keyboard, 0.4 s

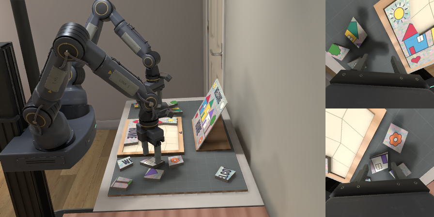R -79 650 1082, 0 100 0, 59 0 -80, 67. L -74 628 1519, 1 100 0, -60 0 -80, 68. Base. Camera 697, -2 39 92, 100 6 0

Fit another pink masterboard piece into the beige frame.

L> a61 f7 w92 e27
